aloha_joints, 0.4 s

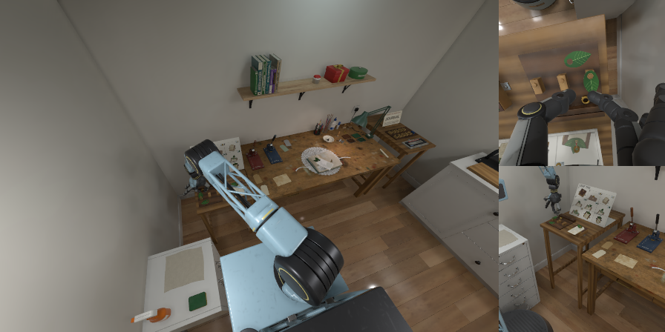R joints -25 82 -4 62 6 37 -57, 804 318 941, 0 -1 -100, 22 97 -1, 20, tips 0 -23 176, 30 124 157, 0 21 178, -30 123 159. Torso joints 893. Base. Camera 15 181 2042, 63 -20 -75, -30 -95 0
[-0.444, 1.427, -0.070, 1.078, 0.102, 0.641, -0.993, 0.13, 0.000, -0.023, 0.176, 0.030, 0.124, 0.157, 0.000, 0.021, 0.178, -0.030, 0.123, 0.159, 0.893, 0.000, 0.000, 0.000]

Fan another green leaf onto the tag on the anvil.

[-0.451, 1.457, -0.027, 1.026, 0.032, 0.656, -1.143, 0.13, 0.000, -0.023, 0.176, 0.030, 0.125, 0.156, 0.000, 0.021, 0.178, -0.030, 0.125, 0.156, 0.893, 0.000, 0.000, 0.000]
